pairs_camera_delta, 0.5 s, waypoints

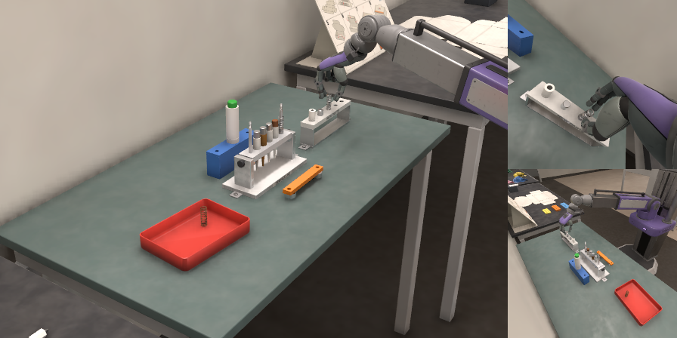R 207 -203 1915, 0 88 47, -82 -26 51, 25, tips 15 27 122, 24 68 123, 7 67 122, -8 32 79, -18 32 70. Base. Camera 824, 0 -89 -47

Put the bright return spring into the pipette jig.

position x=+0 y=+0 z=+0 rotation rx=+0.1 ry=+0.0 rz=+0.0 grip=-12 thumb thumb_x=+0 thumb_y=+7 thumb_z=+0 index index_x=+0 index_y=-5 index_z=+0 middle middle_x=+0 middle_y=-7 middle_z=+0 ring ring_x=+0 ring_y=+0 ring_z=-1 little little_x=+0 little_y=+0 little_z=+0 | base forward=+0 left=+0 turn_left=+0.0
